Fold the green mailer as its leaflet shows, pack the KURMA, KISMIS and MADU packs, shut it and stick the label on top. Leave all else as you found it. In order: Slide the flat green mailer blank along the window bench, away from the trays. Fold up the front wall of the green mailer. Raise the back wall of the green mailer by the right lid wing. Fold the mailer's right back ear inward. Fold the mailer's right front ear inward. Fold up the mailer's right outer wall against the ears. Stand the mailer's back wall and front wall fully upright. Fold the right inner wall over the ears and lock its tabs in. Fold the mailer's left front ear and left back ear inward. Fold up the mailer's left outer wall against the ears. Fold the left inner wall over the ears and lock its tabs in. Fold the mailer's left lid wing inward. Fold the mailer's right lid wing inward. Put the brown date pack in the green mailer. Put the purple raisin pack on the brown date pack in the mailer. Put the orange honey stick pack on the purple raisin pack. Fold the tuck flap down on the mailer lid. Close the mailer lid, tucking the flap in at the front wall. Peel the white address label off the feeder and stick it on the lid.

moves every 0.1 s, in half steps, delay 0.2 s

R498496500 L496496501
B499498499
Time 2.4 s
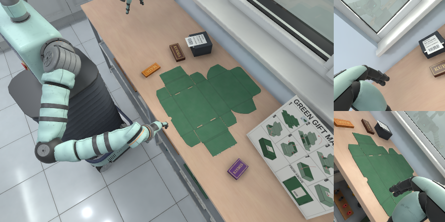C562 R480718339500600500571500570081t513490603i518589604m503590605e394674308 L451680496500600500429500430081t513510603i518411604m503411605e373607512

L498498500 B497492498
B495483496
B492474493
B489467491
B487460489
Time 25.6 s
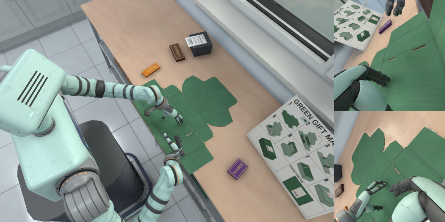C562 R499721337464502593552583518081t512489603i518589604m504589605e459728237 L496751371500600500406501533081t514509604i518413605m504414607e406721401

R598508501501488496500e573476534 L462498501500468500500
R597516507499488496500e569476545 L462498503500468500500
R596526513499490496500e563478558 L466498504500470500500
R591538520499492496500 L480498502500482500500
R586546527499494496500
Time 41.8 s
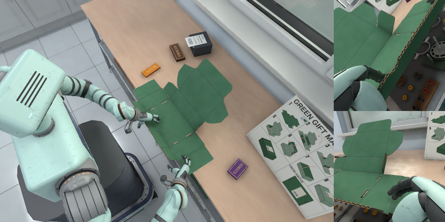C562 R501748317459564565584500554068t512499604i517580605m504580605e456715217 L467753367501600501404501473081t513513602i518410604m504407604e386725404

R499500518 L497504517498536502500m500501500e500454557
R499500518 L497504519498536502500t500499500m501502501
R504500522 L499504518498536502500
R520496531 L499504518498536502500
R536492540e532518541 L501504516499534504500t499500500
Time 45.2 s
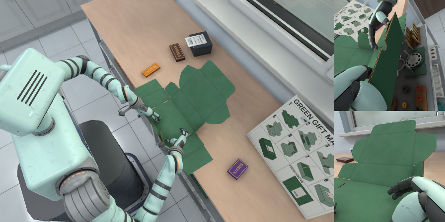C562 R501746347460564565585499553076t512495604i518584605m503583605e461729244 L466753374501600499404502527081t513513602i518410604m504407604e386706427

R499480413511526504500t501496497m500508496e428492440
R459492420513530504500m500503498e384504452
R428506436513530504500e352508469
R408516451511530504500t502501501e333500489 Lm501506502
R401520457511530504500t502501500e327482500
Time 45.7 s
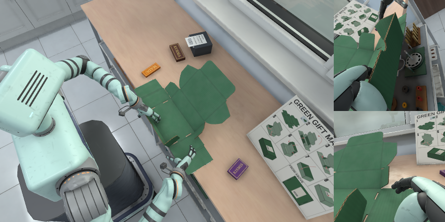C562 R503742324473557577594499534081t512480598i518597600m503598601e451724227 L466753374501600499404502527081t513512602i518410604m504408604e385706427

R406518462511528504500t500501500e346464501
R443510476507518503500e411472502
R482502493e474490501
Re500498498 Lm501507501
hold
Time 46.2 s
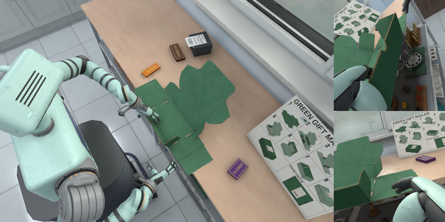C562 R483746315490550586599500511081t513482599i518597600m503598601e411719225 L466753374502600499404502527081t513512602i518410604m503407604e386706427

Lt500499500
R498502500
R495524505500502500500 Lt500498500
R492548512500504500500
R494558511500504500500 Lt500499501
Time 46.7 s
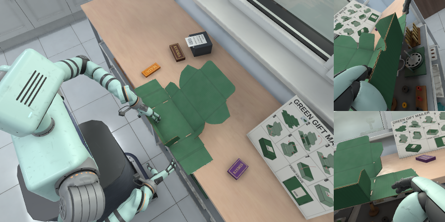C562 R483748315490550586599500512081t513482599i518597600m503598601e411719225 L466753374501600499404502527081t513511602i518410604m504408604e386706427

R502558510 Lt500499501
R521540517
R537516524
R528478519 Lt500499500m500507502
R510446510
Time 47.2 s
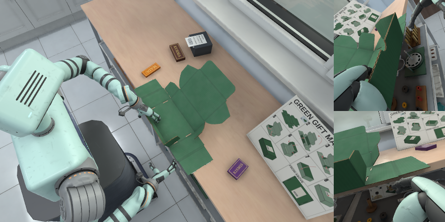C562 R486761320492550586600500509081t513482599i518597600m503598601e415722228 L466753374501600499404501527081t513509603i518410604m504408604e386706427

R497434509500496502500
R494434509501490504500 Lm501507502
R495442509502480510500i501501499
R499452508502472514500i501502499e577500462
R504462509503470516500i502502499
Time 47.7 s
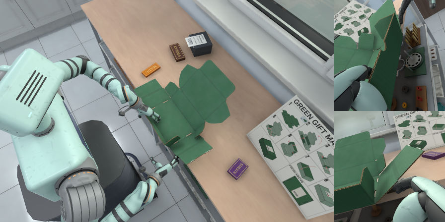C562 R487748323485550586599503515081t513482599i517596600m503598601e415725233 L466753374501600499404502527081t513508603i518410604m503407604e386706427

R506468511503468516500
R506474513505466515500i503501499
R506478513505466517500 Lm502507502
R507480515503468516500i503501500 L498502502496508511500
R509482517501470518500i503500500 L501500508491516518500
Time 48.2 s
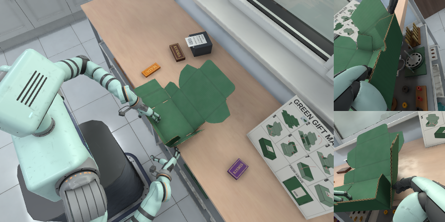C562 R487739326453542577588518544081t513482599i517597599m503598601e441723223 L467753374502600499404502527081t513508603i518410604m503408604e386706427

R524486520502484524500 L502498510488518522500
R537490524501500528500e552502527 L502498510486518523500
R541492527499506531500e542504531 L502500510486518523500m503505501
R541492527499508531500i501500501e544500531 L501500508488518522500
R543492525497508531500e544498531 L501502504493512516500m502503501
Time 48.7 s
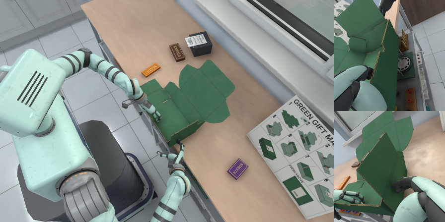C562 R494736331434528570574536556081t513482599i519597599m503598601e464718224 L468751376488599490409492540081t513509603i518410604m503410604e391699431

R543494525497506531500i500499501
R543494525499506531500 Lm501501501
R543496527497508529500 Lm501500501
R542496529490514522500 Lm501499501
R540496533482518515500i499500500
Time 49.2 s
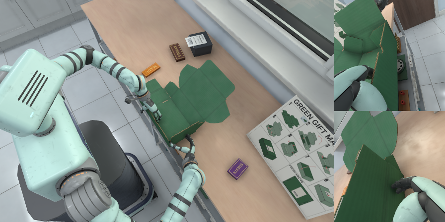C562 R506734338433508574563558551081t513482599i519597600m503598601e476718233 L468751377480597487412489546081t514509603i518410604m504412604e395695433

R539500536478518514500 Lm501498501
R536500532478518512500 Lm500498501
R522498518487512506500 Lm500497501
hold
R500498500498502498500 Lm500496500
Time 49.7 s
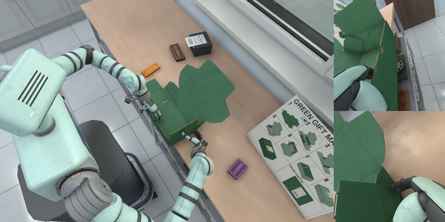C562 R517734347443512582560574531081t512481599i518597600m503598601e488712241 L468751377480597487412489546081t514509603i518410604m504411605e395695433

Lm500495500
R498498500500500500500t501500501 Lt499500500
Lm500494500
hold
Lm500494499
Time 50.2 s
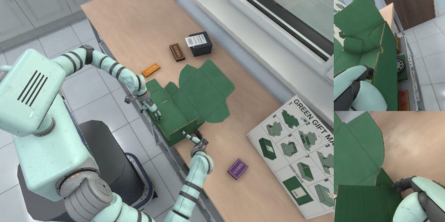C562 R518734348444513582560574529081t513481599i518597600m503598601e489712241 L468751377480597487412489546081t513509603i518410604m504411605e395695433

Lm499493499
R500496500
Lm499492498
L498506498
Rt501500499
Lm500494499
R498498500
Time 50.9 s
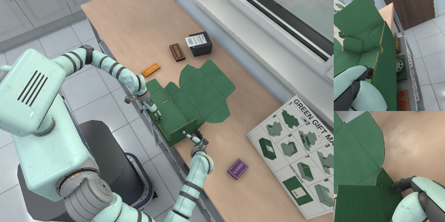C562 R518734348444513582560574529081t513481599i518597600m503598601e489712241 L468751377480597487412488547081t513509603i518410604m503408604e395695433

Lm500496500
hold
Lm500497500
hold
hold
Lm500498500
hold
Rt499499500 Lm500499501
hold
hold
Lm500499501
hold
Lm500500501
Rt499500500
hold
hold
Rt499501500
Lm500501500
Rt500501500
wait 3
Lm501502500
R508500509500500498500 Lm501502501
R526504522499502494500
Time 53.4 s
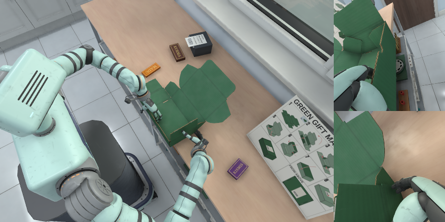C562 R518734348444513582560574529081t513482599i518597600m503598601e489712241 L468751377480597487412488547081t513509603i518410604m503407604e395695433

R538508532499502492500 Lm501503501
R540508533498502490500 Lm501503501
R539508534498502490500
R534508532501502492500t501500501 Lm500503502
R522506531506494497500
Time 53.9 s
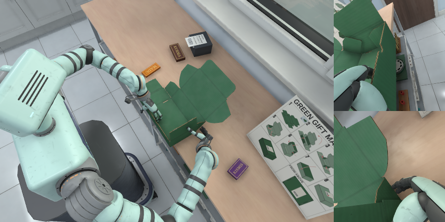C562 R525736354446516582564571528081t512482599i518597600m503598601e492712249 L468751377480597487412488547081t513509603i518410604m504407603e395695433

R505502528513484504500 Lm501504502
R489496516513488504500t502502501
R474488501504500497500
R464482490497508492500
R459478487494510491500
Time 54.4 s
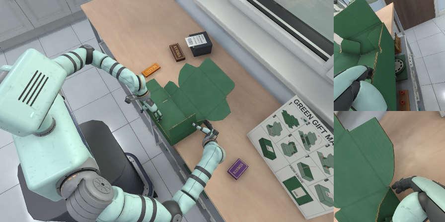C562 R529738361439510579562568539081t513480599i518597600m503598601e494713260 L468751377480597487412489546081t513509603i518410604m503407604e395695433

R457480487494510491500e485504464 Lm501503501
R459482489492510491500t499501500 Lm501503501
R464488494490512490500i500499500
R468494502487514486500t498501500m500498501 Lm500502501
R472500505484512480500
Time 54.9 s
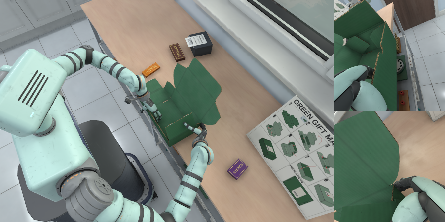C562 R520734357447519583570565530081t515481599i518597600m503599600e490714249 L468751377480597487412489547081t513509603i518410604m504409604e395695433

R481502505481506475500m500496502 Lm499501501
R485504507479502473500t498500500m499496502
R487508508479500473500t499500500 Lm498501501
R487512506485500472500m499496501 Lm498500501
R486516502494500468500
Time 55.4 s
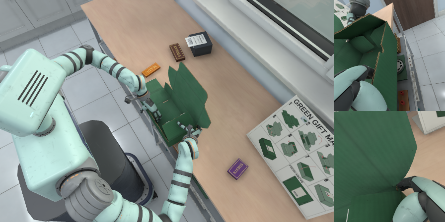C562 R515735358460541582584553515081t515482599i518597599m504599601e489715249 L468751377480597487412489547081t513509603i518410604m505409604e395695433

R490514500493500473500t498499500
R498508498481504483500t497499500 Lm498499500
R505504495472506489500t496499500i500499501m499500500
R509502494468506491500t495500500i500499501 Lm497499500
R505500493470504493500t495501500 Lt501500500
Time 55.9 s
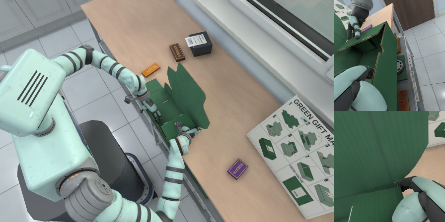C562 R514739358472559576594534508081t517481599i518598599m504596601e486718252 L468751377480597487412489547081t513509603i518410604m504409605e395695433

R498500488475504494500t495502500m500501499
R487502486481502497500t495502500m500502499
R477504484487500498500
R477502486494498499500 Lt499500500m497499500
Rt495501500
